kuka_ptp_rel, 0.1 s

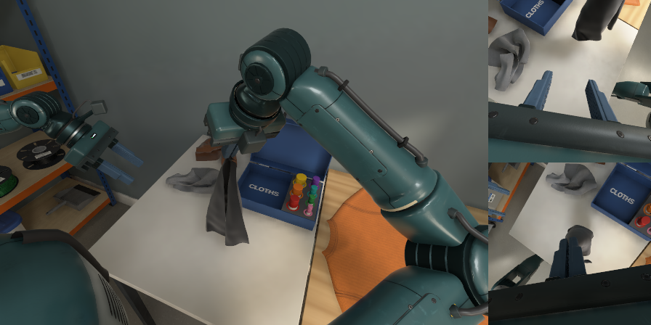R joints 98 42 -58 115 101 -94 33, 404 -96 338, 29 38 -88, 70 -71 -8, 2. L joints 77 72 -65 130 105 -59 -15, 382 142 220, 23 -66 -71, -95 -33 0, 50. Torso joints 365. Base. Camera 78 -235 605, 73 24 -64, 35 -93 5

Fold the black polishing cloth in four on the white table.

R: PTP_REL {A1 0.81, A2 -0.91, A3 -0.74, A4 -1.22, A5 0.29, A6 -1.25, A7 2.57}
R: GRIP(3.3)
